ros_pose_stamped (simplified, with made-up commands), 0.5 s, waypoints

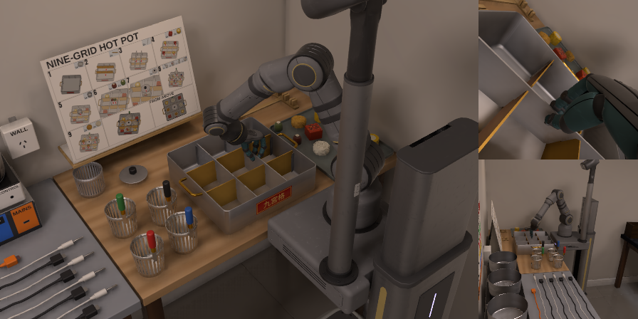R 386 66 73, -4 -9 -99, -3 -100 9, 0, tips 13 32 105, 20 42 106, 5 43 105. Base. Camera -680 834 1109, 65 -44 -62, -58 -81 -3
pose: {position: {x: 0.3856, y: 0.0655, z: 0.0725}, orientation: {x: 0.999, y: -0.015, z: -0.019, w: 0.046}}
gripper: {position: 0.0000}
thumb: {thumb_x: 0.0128, thumb_y: 0.0317, thumb_z: 0.1045}
index: {index_x: 0.0199, index_y: 0.0419, index_z: 0.1055}
middle: {middle_x: 0.0051, middle_y: 0.0432, middle_z: 0.1051}
base: {forward: 0.0000, left: 0.0000, turn_left: 0.000}

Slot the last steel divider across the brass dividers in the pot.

pose: {position: {x: 0.3854, y: 0.0656, z: 0.0717}, orientation: {x: 0.999, y: -0.015, z: -0.019, w: 0.046}}
gripper: {position: 0.0129}
thumb: {thumb_x: 0.0127, thumb_y: 0.0241, thumb_z: 0.1038}
index: {index_x: 0.0202, index_y: 0.0515, index_z: 0.1052}
middle: {middle_x: 0.0051, middle_y: 0.0514, middle_z: 0.1050}
